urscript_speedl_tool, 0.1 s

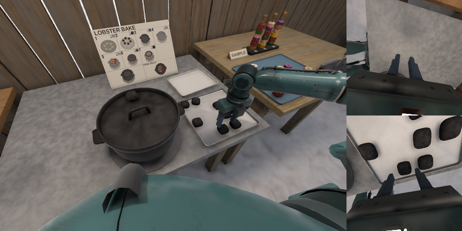R 215 459 368, 0 100 0, 94 0 35, 57. L -470 319 198, 0 100 1, -42 -1 91, 24. Base. Camera 527, 0 75 66, 100 0 0

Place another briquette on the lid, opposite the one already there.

speedl(in_tool([-0.005, 0.000, 0.036, 0.00, 0.00, 0.00]), a=5) # right
rq_move(124) # right
speedl(in_tool([0.000, 0.000, 0.000, 0.00, 0.00, 0.00]), a=5) # left
rq_move(200) # left
set_base([0.000, 0.000, 0.00])
